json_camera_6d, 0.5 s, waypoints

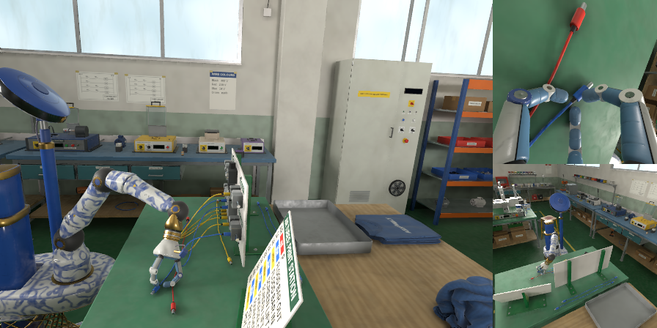R -286 400 979, -18 92 -34, -93 -27 -24, 24, tips 0 -20 132, 18 10 132, -17 10 132. Base. Camera 647, 4 -97 -24
{"arm": {"position": [-0.286, 0.400, 0.979], "rotation": [0.310, -0.271, -0.911, -0.934, -0.266, -0.238], "gripper": 0.024, "thumb": [0.000, -0.020, 0.132], "index": [0.018, 0.010, 0.132], "middle": [-0.017, 0.010, 0.132]}, "base": [0.000, 0.000, 0.000]}

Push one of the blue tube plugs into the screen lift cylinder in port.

{"arm": {"position": [-0.288, 0.405, 0.979], "rotation": [0.315, -0.269, -0.910, -0.930, -0.278, -0.240], "gripper": 0.014, "thumb": [0.000, -0.015, 0.133], "index": [0.014, 0.008, 0.132], "middle": [-0.013, 0.007, 0.132]}, "base": [0.000, 0.000, 0.000]}
